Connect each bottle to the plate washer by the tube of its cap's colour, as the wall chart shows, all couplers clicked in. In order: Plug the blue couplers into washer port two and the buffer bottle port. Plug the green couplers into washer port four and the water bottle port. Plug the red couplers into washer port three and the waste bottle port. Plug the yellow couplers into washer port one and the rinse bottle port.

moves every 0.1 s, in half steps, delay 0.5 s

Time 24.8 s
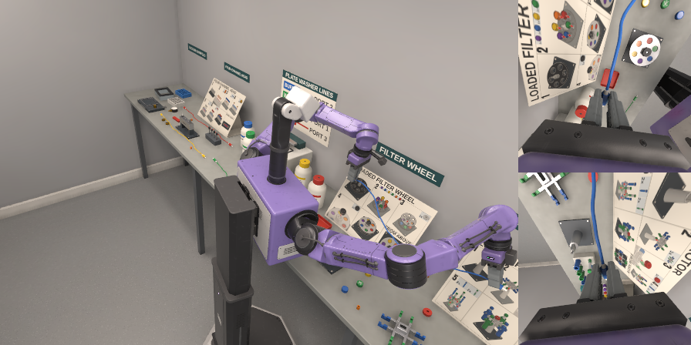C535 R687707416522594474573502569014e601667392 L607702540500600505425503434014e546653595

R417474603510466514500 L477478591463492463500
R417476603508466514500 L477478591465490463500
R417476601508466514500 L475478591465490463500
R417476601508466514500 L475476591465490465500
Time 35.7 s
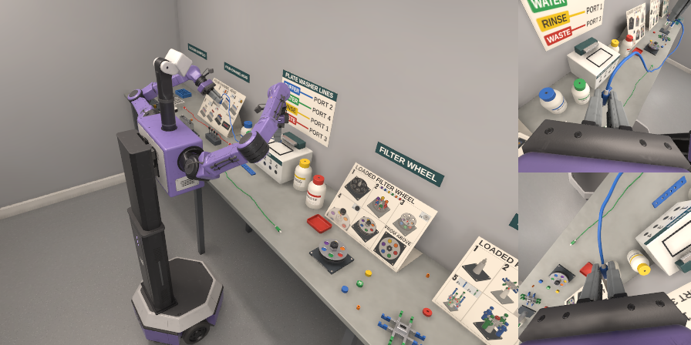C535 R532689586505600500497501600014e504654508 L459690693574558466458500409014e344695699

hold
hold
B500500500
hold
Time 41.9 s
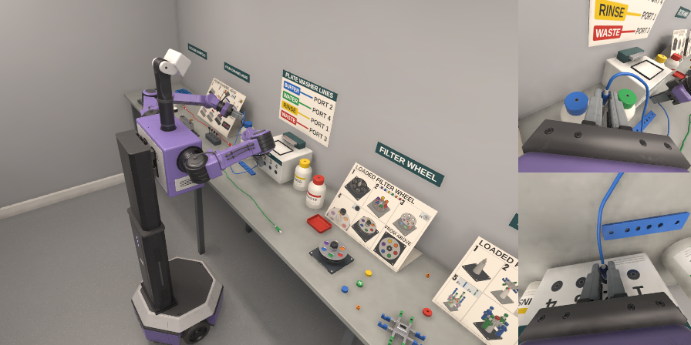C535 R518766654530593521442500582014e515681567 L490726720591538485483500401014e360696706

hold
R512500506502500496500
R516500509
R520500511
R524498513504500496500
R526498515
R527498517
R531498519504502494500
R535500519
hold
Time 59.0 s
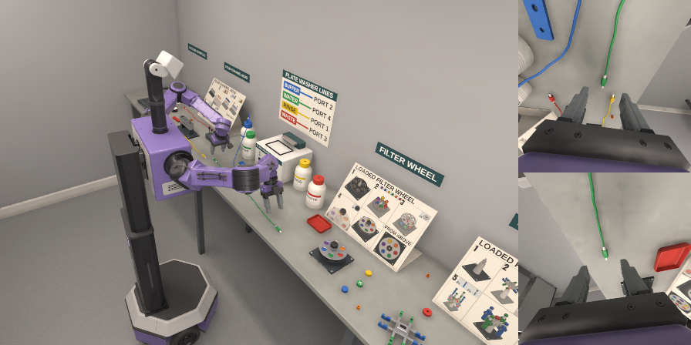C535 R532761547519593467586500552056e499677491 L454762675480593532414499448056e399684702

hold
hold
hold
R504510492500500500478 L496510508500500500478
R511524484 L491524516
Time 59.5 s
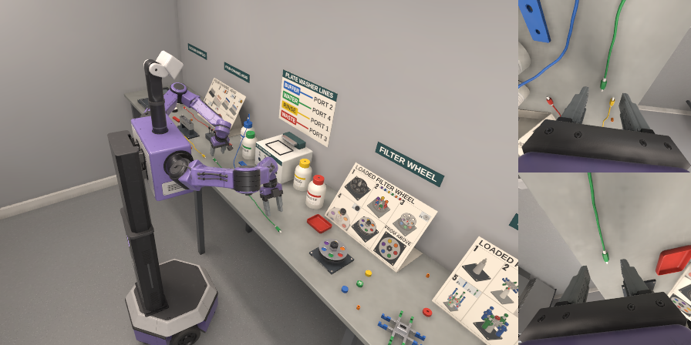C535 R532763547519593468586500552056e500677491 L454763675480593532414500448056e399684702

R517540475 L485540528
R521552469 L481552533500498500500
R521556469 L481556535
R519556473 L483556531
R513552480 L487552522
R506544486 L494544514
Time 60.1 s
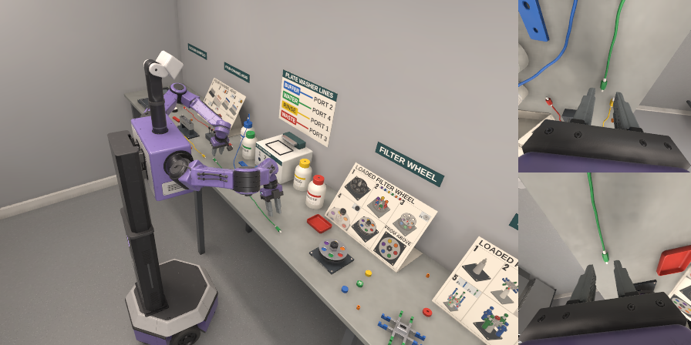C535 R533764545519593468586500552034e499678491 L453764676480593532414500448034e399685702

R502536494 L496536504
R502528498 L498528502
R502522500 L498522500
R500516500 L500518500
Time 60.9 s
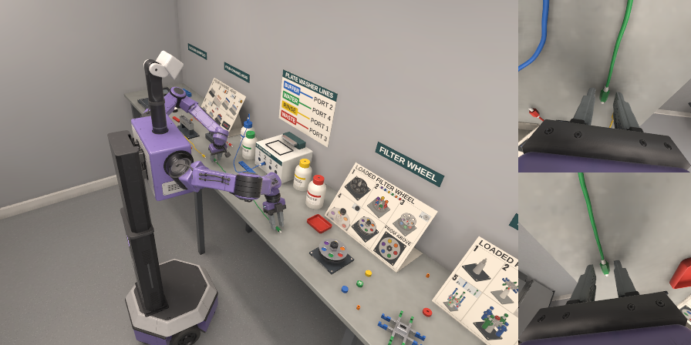C535 R537779540519593468586500552034e501684491 L450779682480593532415500448034e396691704

hold
hold
hold
hold
hold
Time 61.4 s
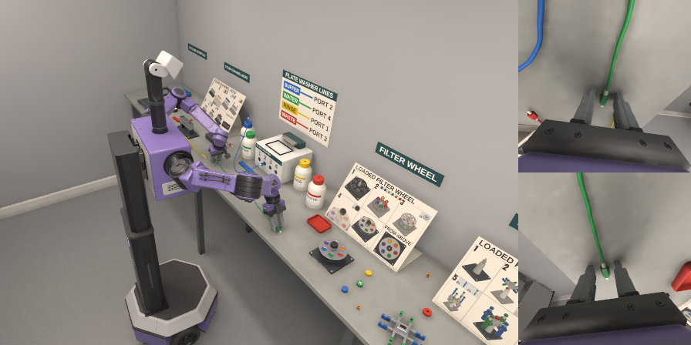C535 R537780540519593468586500552034e501684491 L450780682480593532415500448034e397692704

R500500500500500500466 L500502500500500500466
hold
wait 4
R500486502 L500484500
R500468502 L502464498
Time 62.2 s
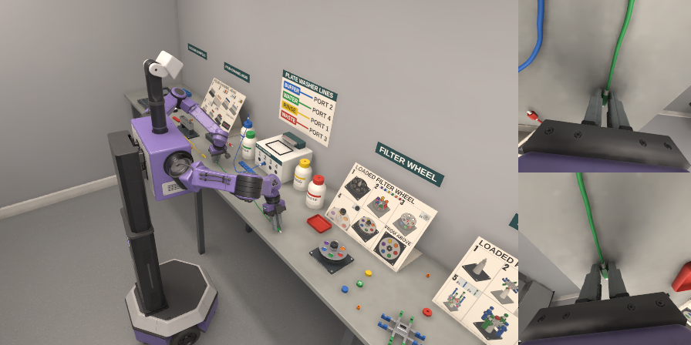C535 R537780540519593468586500552014e501684491 L450780682480593532415500448014e397692704

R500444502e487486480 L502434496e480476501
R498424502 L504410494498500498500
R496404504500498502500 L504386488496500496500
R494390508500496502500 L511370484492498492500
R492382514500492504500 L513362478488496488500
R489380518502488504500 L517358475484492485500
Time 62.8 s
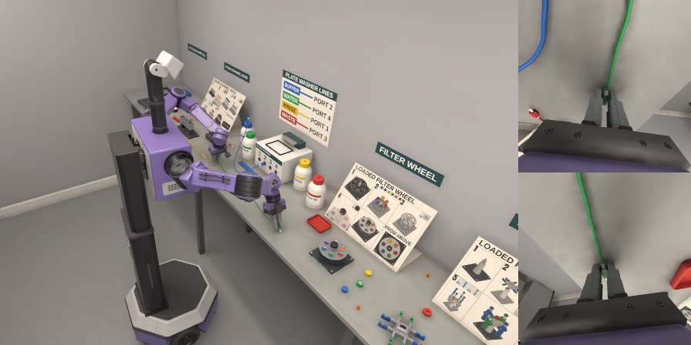C535 R537777540519593468586500552014e501683490 L451776682480593532415500448014e396690704

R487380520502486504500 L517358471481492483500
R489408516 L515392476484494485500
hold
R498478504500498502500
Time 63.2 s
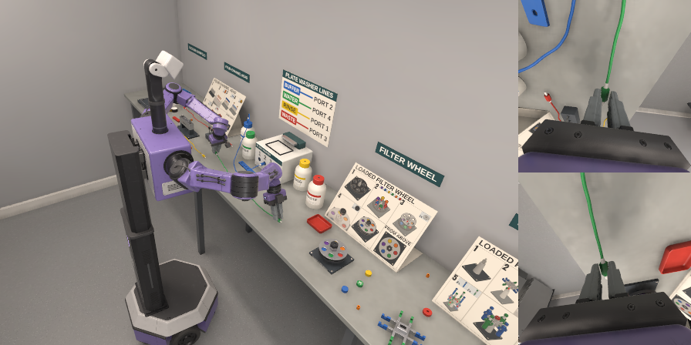C535 R536761541519593469585500553000e497678486 L452758680484594529415502447000e390683704

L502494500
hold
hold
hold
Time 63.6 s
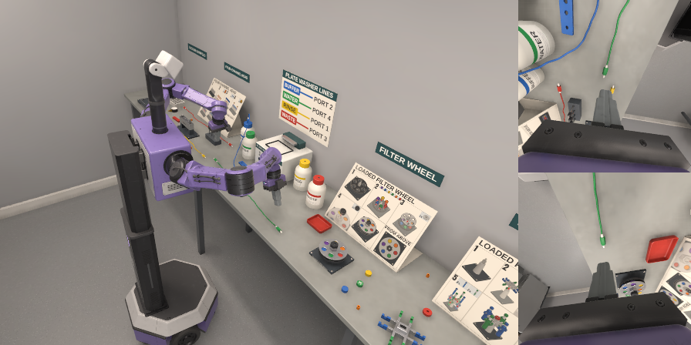C535 R534746544520594471581501558000e494673484 L454739676491597520417504444000e385678703

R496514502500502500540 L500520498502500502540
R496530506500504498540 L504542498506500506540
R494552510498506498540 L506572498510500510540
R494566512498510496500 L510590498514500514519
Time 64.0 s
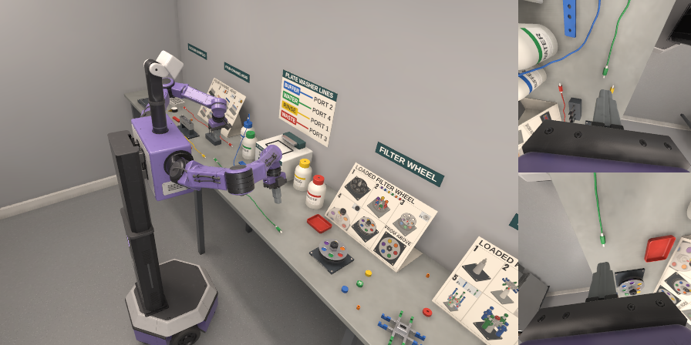C535 R535745544519594471581501559000e493673484 L454739676491598520417504444000e384678703

R492570512498510496500 L510594496514502514500
R492566512498510496500 L508590496514502514500
R492556510 L506576496512502510500
R494544508500506498500 L504562496510502508500
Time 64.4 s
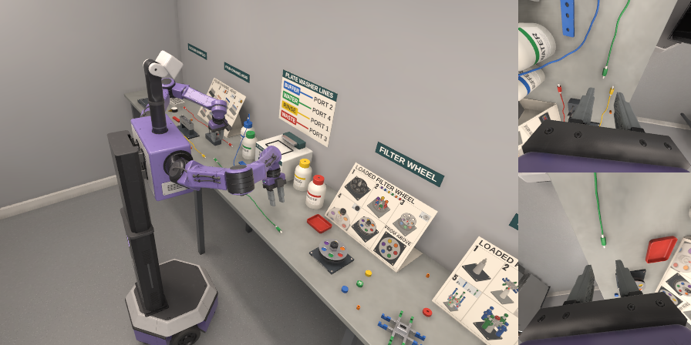C535 R534748544519594471582501557056e495674485 L454743676489597522417503444046e387679703

R494528506 L502540498
hold
R498506500
hold
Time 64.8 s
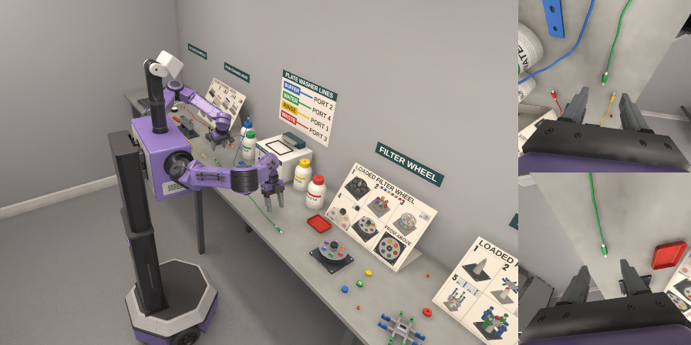C535 R533759546520593468585500553056e498676490 L456757675481594529417500445056e398681702

hold
R500500500
hold
hold
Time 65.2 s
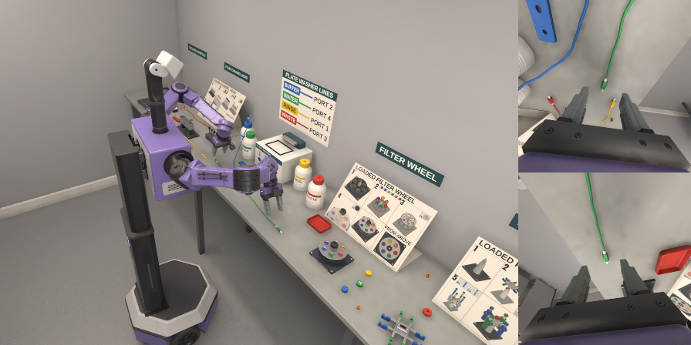C535 R532762547520593468586500551056e500677491 L456762675479593532416500445056e401683701

hold
R504510492500500500478 L494512508500500500478
R511524484500498500500 L489524516500502500500
R519540473 L481540527
R523550467498496500500 L477550533500504500500
R523556465 L477556533500504500500
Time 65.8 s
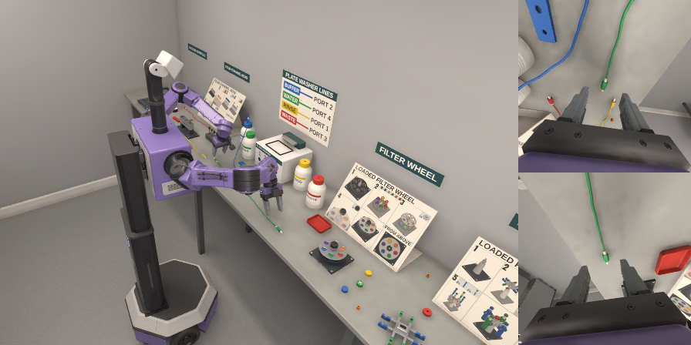C535 R532762547519593468586500551056e499677491 L456762675480593532416500445056e401683701

R521558469 L479558529500504502500
R515552478500498500500 L485552522e488530508
R508546488 L492546514500502500500e496528504
R504536494 L496536506
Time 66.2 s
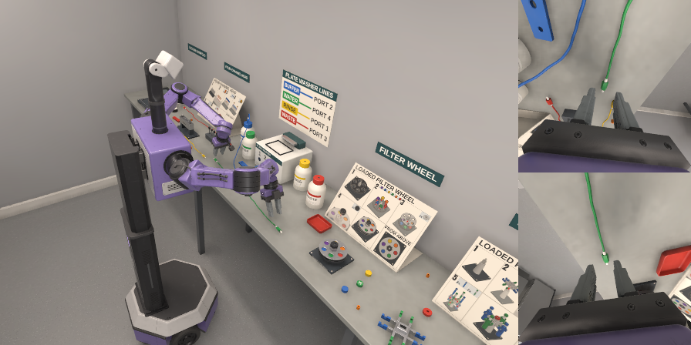C535 R534765545520593468585500552034e499678490 L455765677480593532416500446034e400684702

R502528498 L498530502
R500522500 L500522500
R500516500 L500518500
R500510500
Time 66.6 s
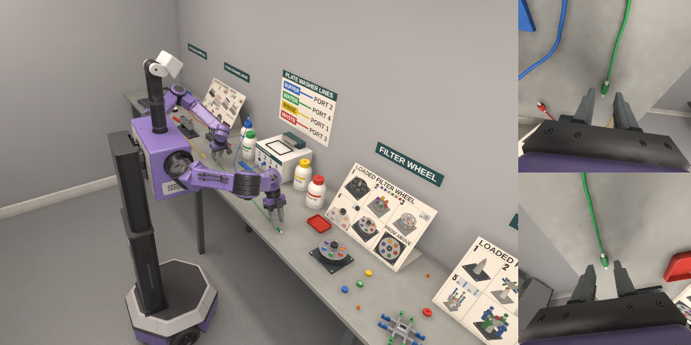C535 R537774540520592468585500553034e500681490 L452774682480593532415500447034e397688703

hold
hold
hold
hold
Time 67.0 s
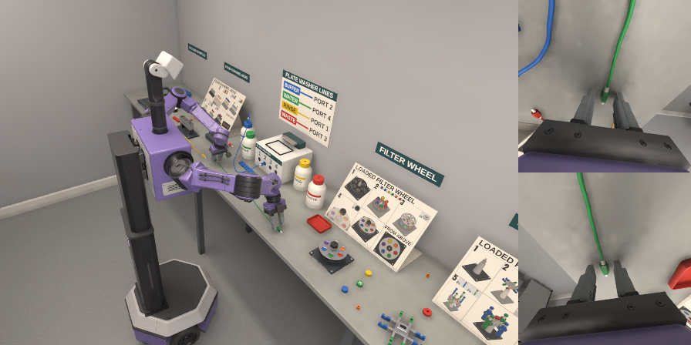C535 R537779539520593468585500553034e501684491 L451779683480593532415500448034e398691703

hold
hold
hold
hold
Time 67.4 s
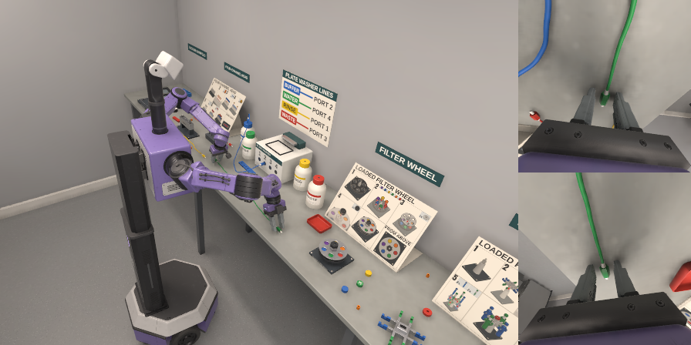C535 R537780539520593468585500553034e501684491 L451780683480593532415500448034e398692703

R500500502500500500466 L500502500500500500466
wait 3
R500500500
hold
hold
R500486500 L500484500
R500468502 L502464498
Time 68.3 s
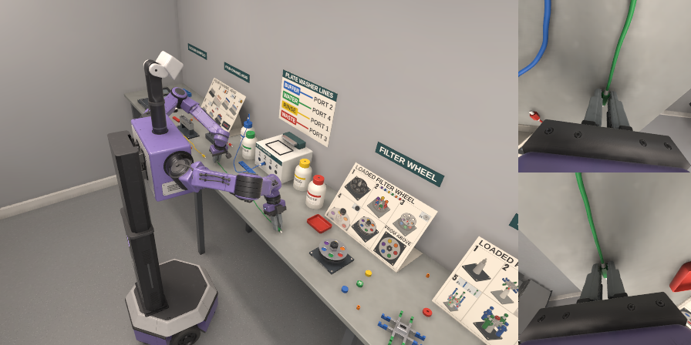C535 R537780539520593468584500553014e501684491 L451780683480593532415500448014e398692703

R498444502 L502434496
R496424504 L502410492498500500500
R496406504500498502500 L506386488496500496500
R494392508500494502500 L509370484492498494500
R492384512500492504500 L513362478488496488500
R489380518502488504500e475466479 L517358475485492483500
R487380520502486504500e477466483 L519358471481492481500e456470499
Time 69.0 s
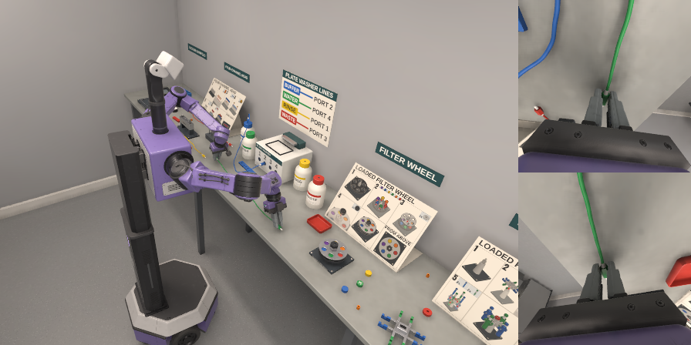C535 R537773540520593468585500553014e499682489 L452773682481593532415500448014e396688703

R487380522502484504500e478466487 L519356471479490479500
R485382522502484506500 L521356469477490479500
R485380524502484506500 L521356471477490477500
R485380524502484506500 L521360475473488475500
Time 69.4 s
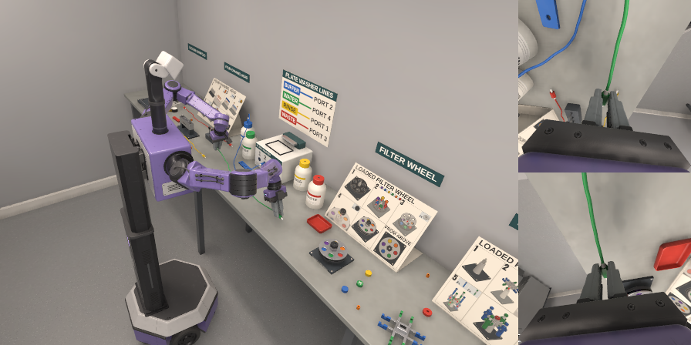C535 R536757541520593470582501557014e495676485 L454752679485595527416502446014e390680703

R485380526504482506500 L519366479471488471500
R483380527504478508500 L517380485467486467500
R483382529504474508500 L514394492467486465500
R481386533506470510500 L512414498465484465500
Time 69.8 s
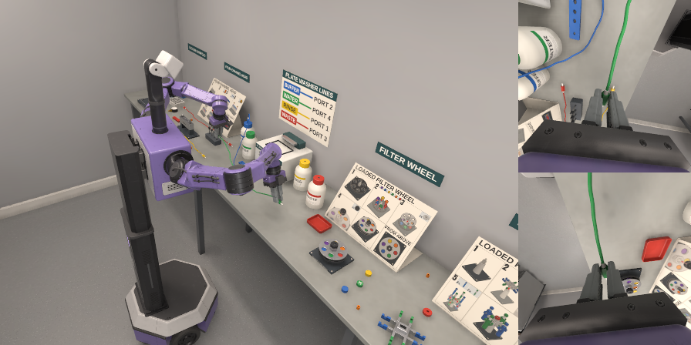C535 R535740544520594472578502563014e493672484 L456733675494598517418504442014e385677703

R481394535506466512500 L510432506465484465500
R479406537508462512500 L508448510465484465500
R481420535508462512500 L506458514465486465500
R481434535508460512500e498486512 L503464516465486465500
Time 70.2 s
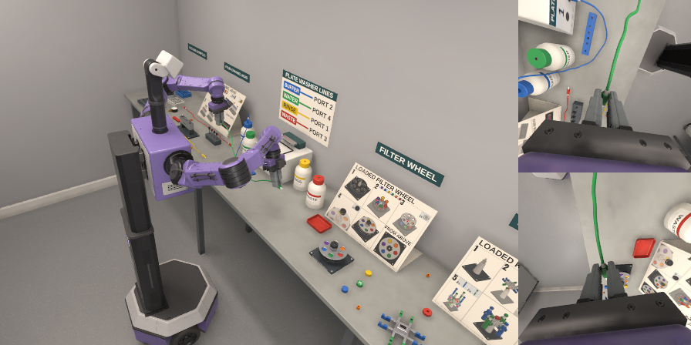C535 R532719549520595477570503572014e489664485 L460711672511599499424508435014e378675702

R481444533508460512500e506496512 L503468518465484465500
R483454533508460514500e508500512 L503470518465484465500
R483460531508460514500e506496514 L503470520465484465500
R483464531508460514500 L503470520467486465500
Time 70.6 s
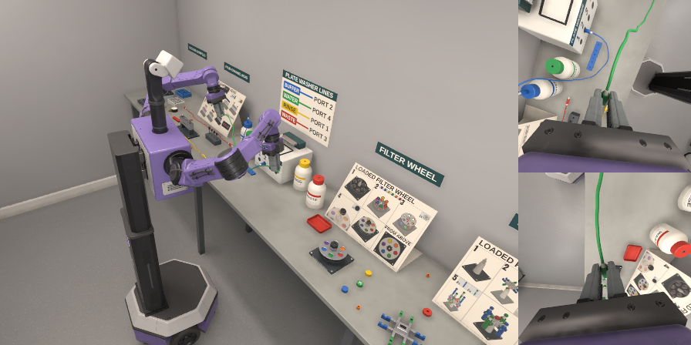C535 R529704555517597484554504584014e486657487 L461701673530594483431508428014e369680703

R483466531508462512500 L503468520467486465500
R483468527506464512500 L501472520469486467500
R485472526506468510500 L501474518473488471500
R489478520504474508500 L502480514477490477500
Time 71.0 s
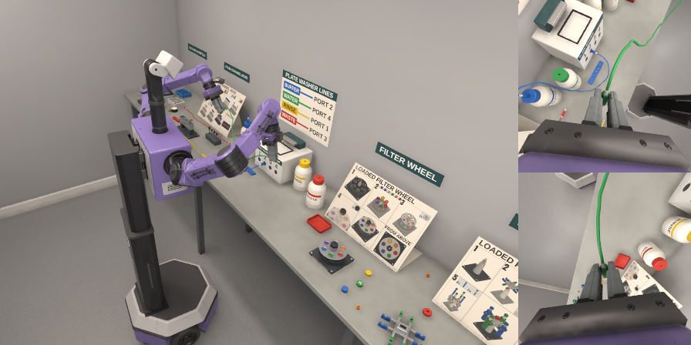C535 R526696560513599491535504594014e486657489 L462696676548582469439506421014e360687703

R491484516504480506500 L502482512483492481500
R494490510
hold
hold
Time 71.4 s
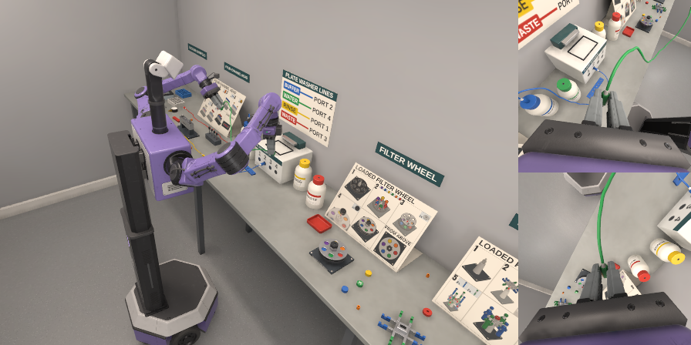C535 R524691564508600497516502599014e487655491 L462692679564566461446503416014e352692700

R500498500 L500500500498500500500
L500500500
hold
hold
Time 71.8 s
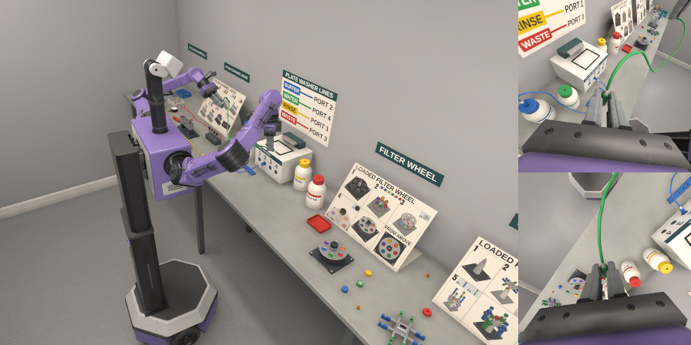C535 R523689566505600499507501600014e487654492 L462690680570558458449500414014e349695699

R500500502500498500500 L502500502
R503500516502492496500 L512498512500496498500
R507500536502484494500 L527498529498494494500
R510498562504474488500 L545496547496490492500
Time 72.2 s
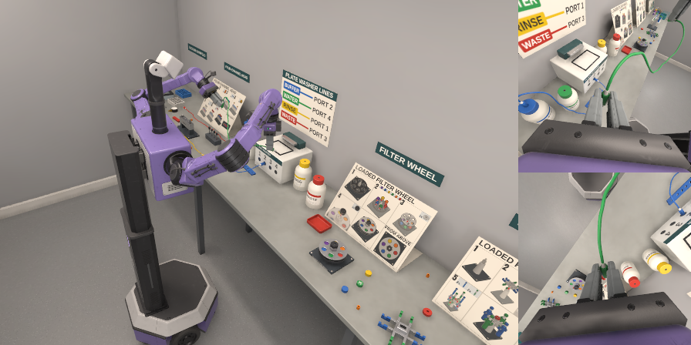C535 R523689566505600499507501600014e487654492 L462690680570558458449500414014e348695699

R513498582505466484500 L560496564494488488500
R515498597507460482500 L570496576494486488500
R517498605507458480500 L575494582494484486500
R517498609509456478500 L577494585494484486500
R516498611509456478500 L579496583495484484500
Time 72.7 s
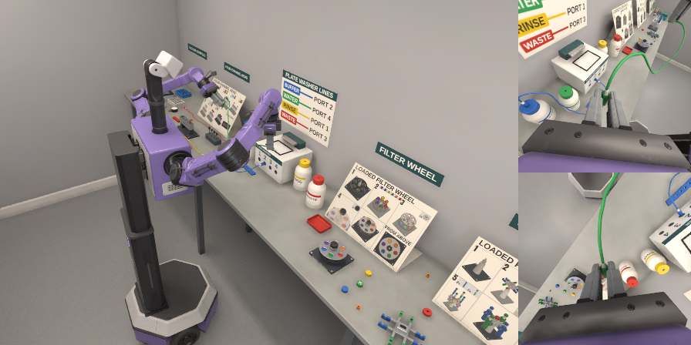C535 R523689568507600500504500600014e487653494 L464689681571557459450500413014e349694699

R514504611509454478500 L581504581495484484500
R514514613509454478500 L582518575495482484500
R512536612509456478500 L574542552494482486500
R509560608507458480500 L563564526494484486500
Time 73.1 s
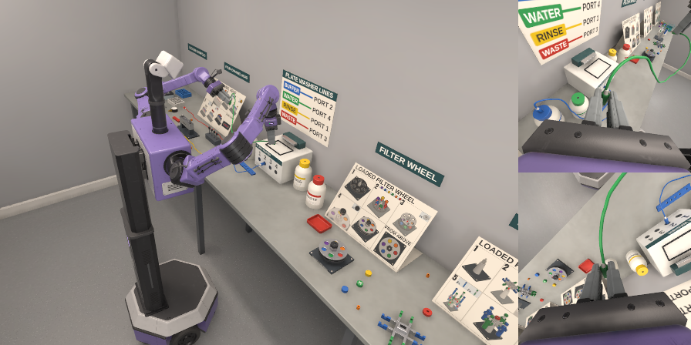C535 R526688583516599505482498598014e490651504 L475689693578551462456500410014e356691702

R503590590507466484500 L542582493496488490500
R498612570504476488500 L523590467
R494630548504486494500 L508592448
R489640532 L498590436500498498500
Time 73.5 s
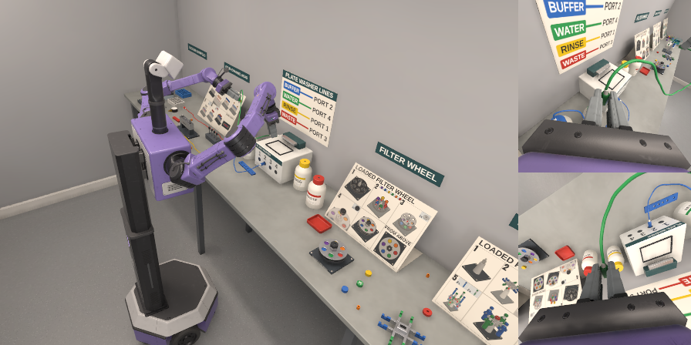C535 R528689598524596512462498592014e492650512 L486689704583544467463500407014e362689704

R487644522 L494590434
R487644518 L492588434
R488630514 L492582438
R490616512 L492572446
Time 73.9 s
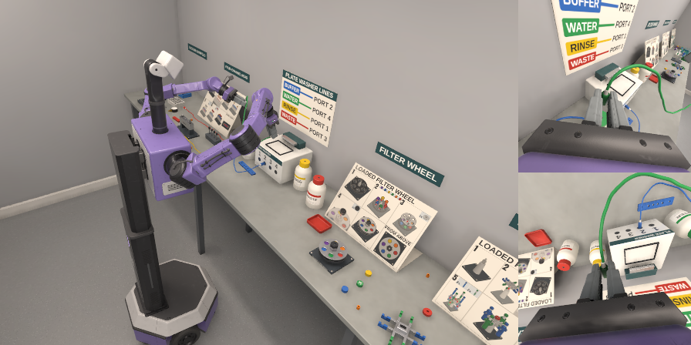C535 R529703614530593520444500583014e498656521 L494702705588538472470500405014e364692704

R492594510 L493558456
R494572508 L495546464
R494546504 L497528476
R496524502
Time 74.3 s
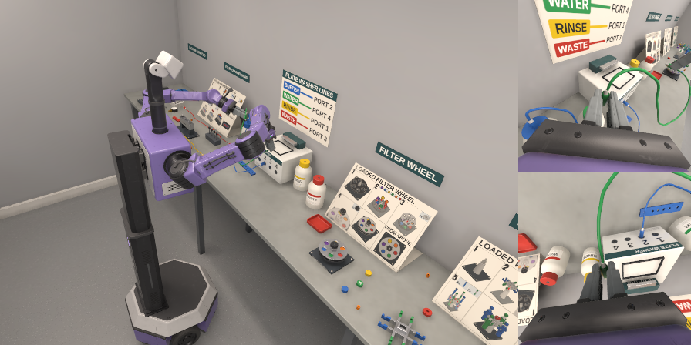C535 R527724618530593522442500582014e503663524 L494716695589537473471500404014e361695704

hold
hold
hold
L500500500
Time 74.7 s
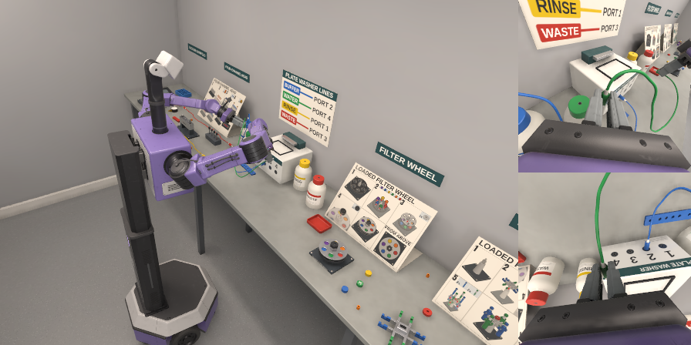C535 R526739620530593522442500582014e505668527 L493725689589537473470500404014e360696704

hold
hold
R500500500
hold
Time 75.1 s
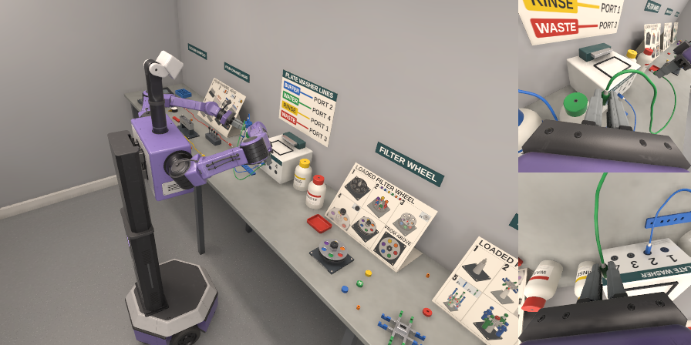C535 R526741620530593522442500582014e505668527 L493726687589537473470500404014e360696704

hold
R504514508
R507528518
R513548530500500498500
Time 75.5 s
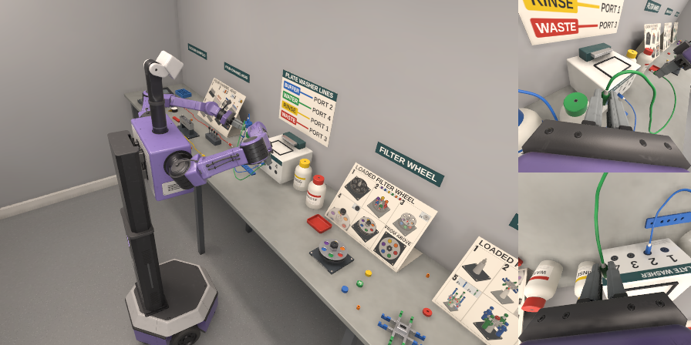C535 R526741620530593522442500582014e505668527 L493726687589537473470500404014e360696704

R517562539
R519574545
R519578547
R517574541
R513568530
R509556520
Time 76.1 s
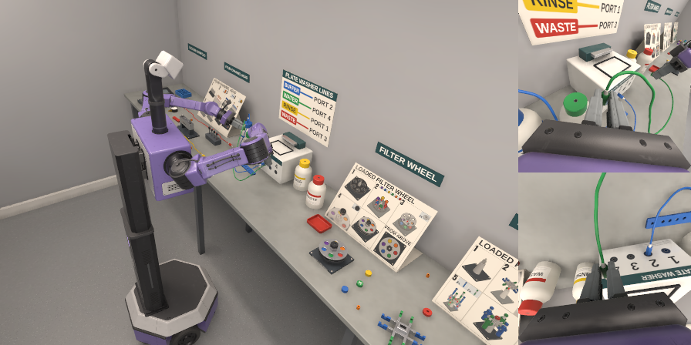C535 R527744622530593522442500582014e506670530 L493726687589537473470500404014e360696704

R506546510
R506536504
R504528502
R506518502
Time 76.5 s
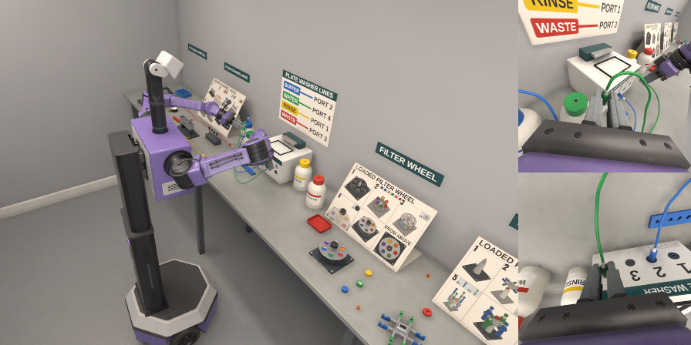C535 R530756629531593521442500582014e507676539 L493726688589537473470500404014e360696704

R506510504
R508502506
R510500508
R512498508
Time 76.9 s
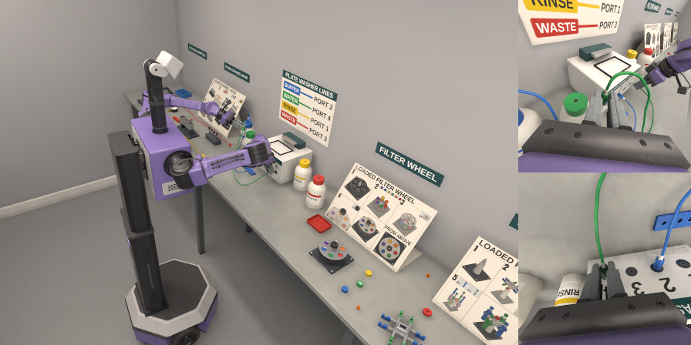C535 R531764632531593522442500582014e508681542 L493726688589537473470500404014e360696704

R512498506502502498500
R510498504
hold
hold
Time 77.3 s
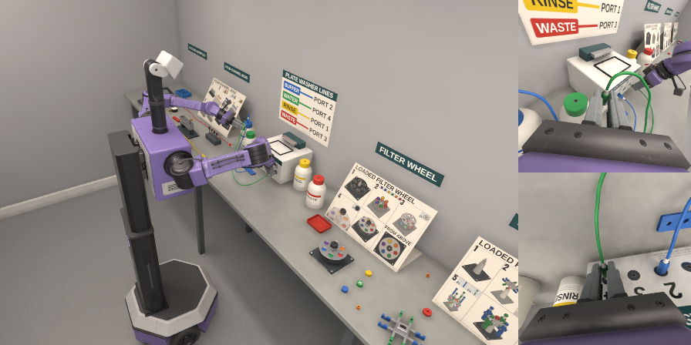C535 R532766632531593522442500582014e508683544 L493726688589537473470500404014e360696704

R508498502500500498500
hold
hold
hold
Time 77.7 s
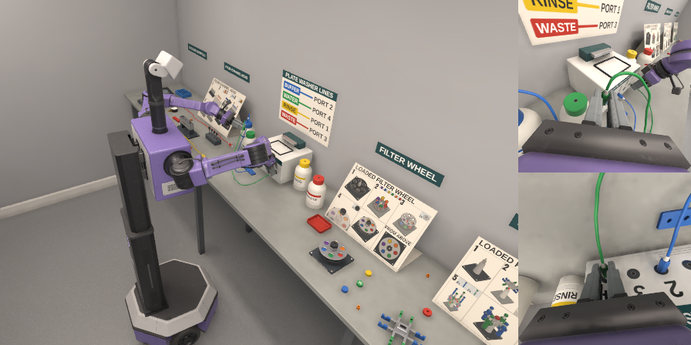C535 R533766633531593522443500582014e508683544 L492726687589537473470500405014e360696704

hold
R510500504
R514500506
R518498509502500496500
R520498511
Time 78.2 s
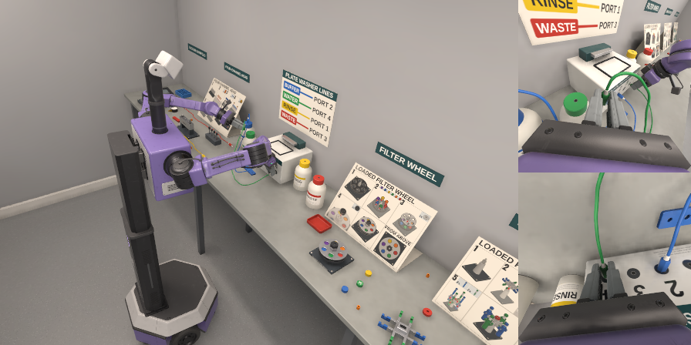C535 R533766633531593521442500582014e507683544 L492726687589537473470500405014e360696704

R524498513504500494500
R526498513
R530498515
R531498517504502494500
R530498515
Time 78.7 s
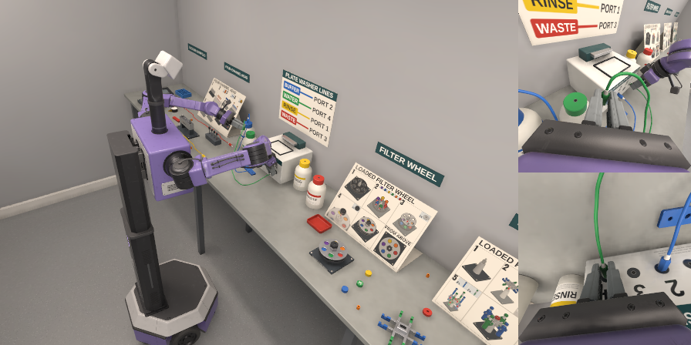C535 R534766633531593521442500582014e507683545 L492726687589537473470500405014e360696704

hold
hold
hold
R520498509
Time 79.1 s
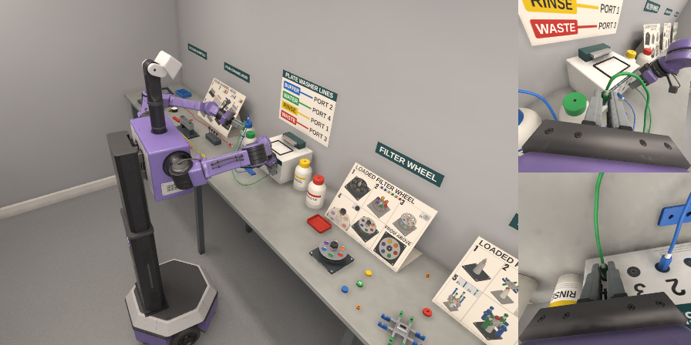C535 R535766634531593522442500582014e507684546 L492726687589537473470501405014e360696704

R512498504502500496500e502502492
R504500500502500498500
R494500496500500500500
R492500496
R492500496500500502500
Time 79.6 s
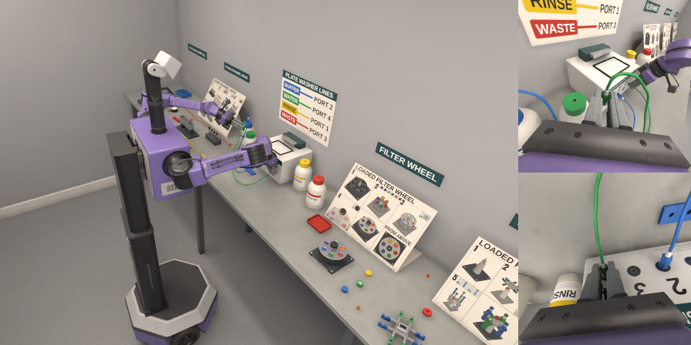C535 R535766634531593521443500582014e507684546 L492725687589537473470501405014e360696704

hold
hold
hold
hold
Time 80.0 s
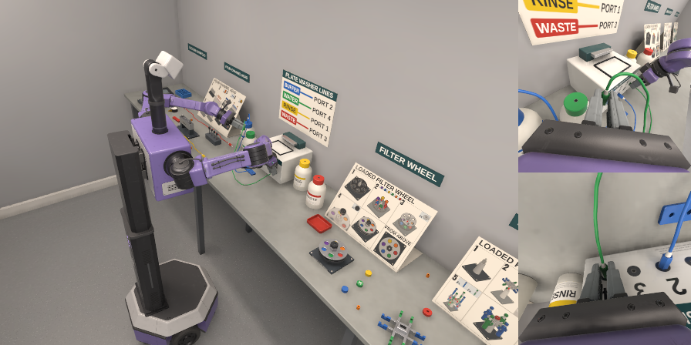C535 R535766634531593522443500582014e508684545 L493726688589537473470500404014e360696704

hold
R498498498500500500500
hold
hold
hold
